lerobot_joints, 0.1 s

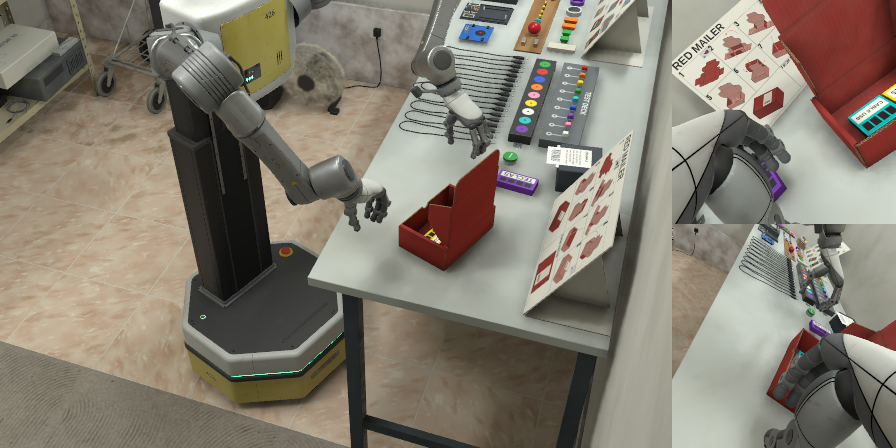R joints 109 50 -145 111 31 18 47, 553 -116 977, 0 0 -100, 1 100 0, 32, tips 15 27 134, 24 74 136, 6 75 135, -11 75 131. L joints 83 77 -122 130 15 -49 109, 550 292 947, 0 0 -100, -100 2 0, 65, tips 12 -11 134, 25 -91 135, 7 -92 135, -11 -91 132. Torso joints 789. Base. Camera 1482 -1187 2240, -51 54 -67, 75 66 -4
{"right_j1.pos": 109.2, "right_j2.pos": 49.9, "right_j3.pos": -145.0, "right_j4.pos": 111.3, "right_j5.pos": 30.7, "right_j6.pos": 18.3, "right_j7.pos": 47.5, "right_grip.pos": 31, "right_thumb_x.pos": 14.6, "right_thumb_y.pos": 26.6, "right_thumb_z.pos": 134.0, "right_index_x.pos": 24.4, "right_index_y.pos": 74.4, "right_index_z.pos": 135.8, "right_middle_x.pos": 6.2, "right_middle_y.pos": 74.9, "right_middle_z.pos": 135.5, "right_ring_x.pos": -11.4, "right_ring_y.pos": 75.3, "right_ring_z.pos": 131.1, "left_j1.pos": 82.8, "left_j2.pos": 77.3, "left_j3.pos": -121.8, "left_j4.pos": 130.3, "left_j5.pos": 15.0, "left_j6.pos": -49.1, "left_j7.pos": 108.7, "left_grip.pos": 62, "left_thumb_x.pos": 12.0, "left_thumb_y.pos": -10.6, "left_thumb_z.pos": 133.9, "left_index_x.pos": 25.2, "left_index_y.pos": -91.4, "left_index_z.pos": 135.1, "left_middle_x.pos": 6.7, "left_middle_y.pos": -91.6, "left_middle_z.pos": 135.0, "left_ring_x.pos": -11.1, "left_ring_y.pos": -91.3, "left_ring_z.pos": 131.5, "t1.pos": 789.0, "forward.pos": 0.0, "left.pos": 0.0, "turn_left.pos": 0.0}

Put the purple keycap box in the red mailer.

{"right_j1.pos": 109.2, "right_j2.pos": 49.9, "right_j3.pos": -145.0, "right_j4.pos": 111.3, "right_j5.pos": 30.7, "right_j6.pos": 18.3, "right_j7.pos": 47.5, "right_grip.pos": 31, "right_thumb_x.pos": 14.3, "right_thumb_y.pos": 26.8, "right_thumb_z.pos": 134.0, "right_index_x.pos": 24.4, "right_index_y.pos": 74.5, "right_index_z.pos": 135.9, "right_middle_x.pos": 6.1, "right_middle_y.pos": 74.9, "right_middle_z.pos": 135.4, "right_ring_x.pos": -11.4, "right_ring_y.pos": 75.3, "right_ring_z.pos": 131.1, "left_j1.pos": 82.9, "left_j2.pos": 77.7, "left_j3.pos": -121.9, "left_j4.pos": 129.3, "left_j5.pos": 14.8, "left_j6.pos": -46.7, "left_j7.pos": 107.1, "left_grip.pos": 62, "left_thumb_x.pos": 12.0, "left_thumb_y.pos": -9.7, "left_thumb_z.pos": 133.8, "left_index_x.pos": 25.2, "left_index_y.pos": -91.4, "left_index_z.pos": 135.1, "left_middle_x.pos": 6.7, "left_middle_y.pos": -91.6, "left_middle_z.pos": 134.9, "left_ring_x.pos": -11.0, "left_ring_y.pos": -92.4, "left_ring_z.pos": 131.5, "t1.pos": 789.0, "forward.pos": 0.0, "left.pos": 0.0, "turn_left.pos": 0.0}
